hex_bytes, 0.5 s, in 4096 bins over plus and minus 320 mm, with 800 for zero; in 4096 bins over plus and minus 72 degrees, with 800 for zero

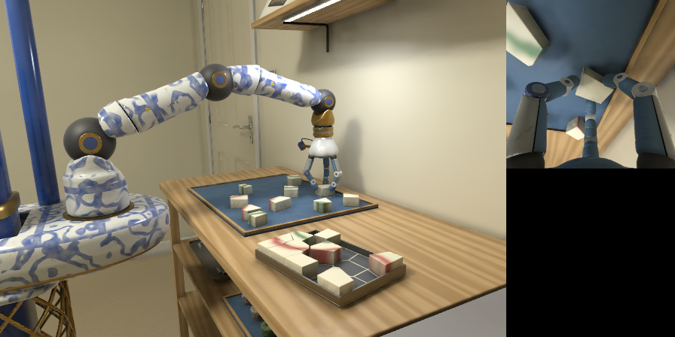R 206 271 1060, 1 100 0, 99 -1 15, 39, tips 0 -26 147, 25 14 147, -25 14 147. Base. Camera 310, -1 19 98, 100 4 0

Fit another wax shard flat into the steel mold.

8018027AE800800800D6C8008287EF7D17E57E98357DF7E9800800800
